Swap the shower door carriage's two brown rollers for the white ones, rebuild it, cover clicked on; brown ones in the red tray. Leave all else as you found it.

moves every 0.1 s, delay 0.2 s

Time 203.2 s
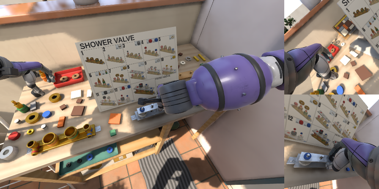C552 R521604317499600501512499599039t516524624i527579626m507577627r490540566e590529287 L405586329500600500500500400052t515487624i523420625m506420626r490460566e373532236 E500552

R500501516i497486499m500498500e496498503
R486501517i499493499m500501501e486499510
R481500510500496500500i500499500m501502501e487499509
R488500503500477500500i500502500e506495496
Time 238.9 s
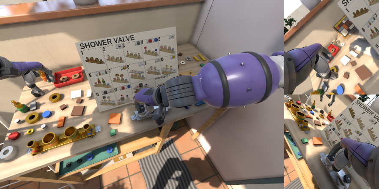C552 R503604311499600500427499568041t515524625i527578627m507582628r490540566e593528286 L405585329500600500500500400052t515487624i523420625m506420626r490460566e373532236 E500552

R477502516i496484498m500498499e473500518
R467500508i498489498m500502501e470501519
R472500498i499498499
R476500490i501502501
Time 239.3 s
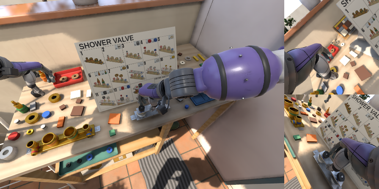C552 R500604318500600499428500569030t515523625i523569625m506567624r490540566e585527290 L404585329500600500500500400052t515487624i523420625m506420626r490460566e372532236 E500552

R479500485t507507500i501504501m500501500
R498499480t510513499
R522500478t506513499
R532500490t501503500
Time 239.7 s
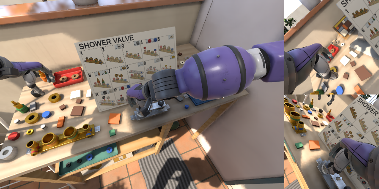C552 R492604313500600499428501569036t514519625i524570626m506570626r490540566e582530292 L404585329500600500500500400052t515487624i523420625m506420626r490460566e372532236 E500552

R528500506t499499500e523493486
R527502516t498497500m499491498e519489488
R525503518m498485497e515492490
R504503518i496488498m499486496e494496504
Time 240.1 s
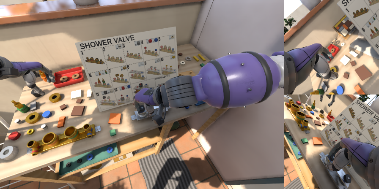C552 R502604311499600500427499568040t516525624i526577626m507582628r490540566e592528286 L405585329500600500500500400052t515487624i523420625m506420626r490460566e373532236 E500552

R477502515i497484498m500498499e473499518
R467500508i498490498m500502500
R472499498i500498500m500504501
R477499491i501502501m500502501
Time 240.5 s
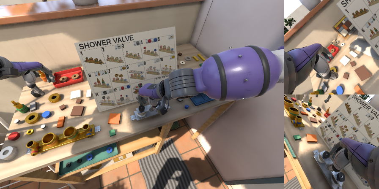C552 R499605318500600499428501569031t514522624i523568625m506568624r490540566e586528290 L404585329500600500500500400052t515487624i523420625m506420626r490460566e373532236 E500552

R479500486t506508500i501504501
R498500480t508513500
R523500478t505513499
R532500490t501503500e530497483
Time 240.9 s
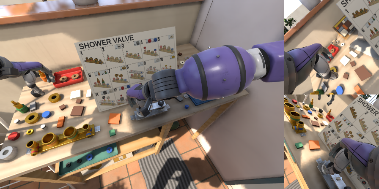C552 R492604313500600499428501569036t514519625i524570625m506571625r490540566e582530292 L404585329500600500500500400052t515487624i523420625m506420626r490460566e372532236 E500552

R528500506t499499500e521491487
R527502516m499491498e518491488
R525502517t499498500m498485497e514492490
R504502517i496487499m499487497e494495504
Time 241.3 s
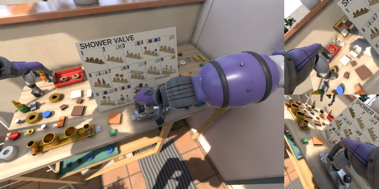C552 R502604311499600500427499568040t516525624i526577626m507582627r490540566e592528286 L405585329500600500500500400052t515487624i523420625m506420626r490460566e373532236 E500552

R477502514i497484499m500498500
R467500507i499490498m500502500
R472500497i500498500m500503501
R478500490i501502500
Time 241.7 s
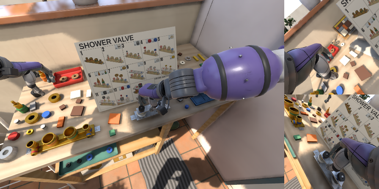C552 R500605317500600499428500569030t515524624i523569625m506568625r490540566e585528290 L404585329500600500500500400052t515487624i523420625m506420626r490460566e372532236 E500552

R478500487t506507500i501504501
R484500491t507512499
R493500497t504510499
Rt501502500
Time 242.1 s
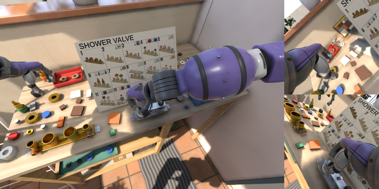C552 R491605314500600499428501569035t514520625i524570625m506570625r490540566e579530293 L404585329500600500500500400052t515487624i523420625m506420626r490460566e372532236 E500552

Rt499499500
hold
Rt499498500
R509500496e509497496
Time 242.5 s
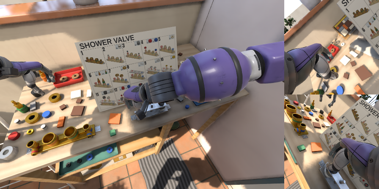C552 R490604313500600500428500569031t516524624i524570626m506570625r490540566e579530293 L404585329500600500500500400052t515487624i523420625m506420626r490460566e372532236 E500552

R525500487e524497488
R532500488e529496484
R528501502
R524501514
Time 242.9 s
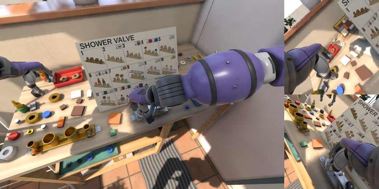C552 R499604310499600500427500569036t515523624i524570626m507578627r490540566e587529289 L404585329500600500500500400052t515487624i523420625m506420626r490460566e372532236 E500552

R526502517m499489497
R516502518i497494499m499487497
R491502518i495486499
R471501509i497487498m500500501
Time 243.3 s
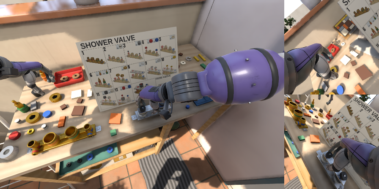C552 R506605315500600500428500569036t515523624i526579626m506569625r490540566e593527286 L404585329500600500500500400052t515487624i523420625m506420626r490460566e373532236 E500552

R470500500i499497499m500503501e475502515
R476500493i500501500
R478499488t504504500
R489500482t510509500
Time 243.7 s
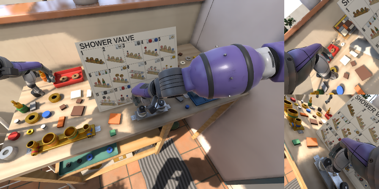C552 R496605317501600500428501569038t506516624i523568625m506570625r490540566e583528292 L404585329500600500500500400052t515487624i523420625m506420626r490460566e372532236 E500552

R511499479t512514500i500501500
R528500487
R529500502t500501500e524494486
R525501513t499498500e518490489
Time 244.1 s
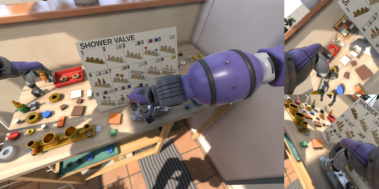C552 R498604310500600500428500569032t517525624i523570625m507574626r490540566e588530289 L405585329500600500500500400052t515487624i523420625m506420626r490460566e373532236 E500552

R526502517m498489497e516491489
R519502519i498496500m499486497e507494495
R499503516i496487499e492498506
R482501505t499500500i497487498m500499500e482502512
